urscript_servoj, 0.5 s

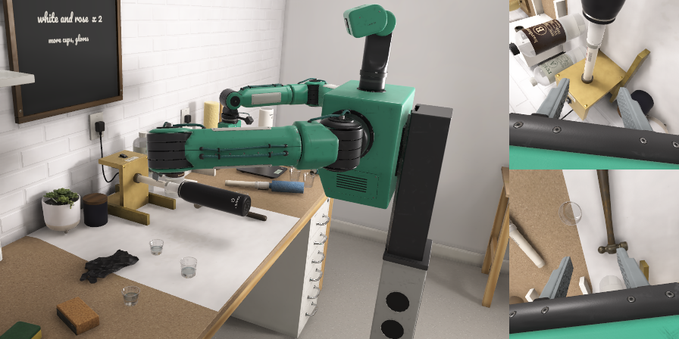R joints 85 48 -89 98 86 -88 51, 610 -263 236, -1 0 -100, 3 100 0, 60. L joints 89 38 -104 96 74 -27 77, 705 65 244, 48 -59 -65, 3 75 -66, 65. Torso joints 767. Base. Camera -154 1353 796, 35 -88 -33, -92 -39 7
servoj([1.4868, 0.8312, -1.5591, 1.7033, 1.5067, -1.5337, 0.8982]) # right
rq_move(116) # right
servoj([1.5447, 0.6704, -1.8076, 1.6832, 1.2863, -0.4666, 1.3436]) # left
rq_move(104) # left
set_torso([0.767])
set_base([0.000, 0.000, 0.0000])

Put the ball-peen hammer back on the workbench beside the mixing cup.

halt
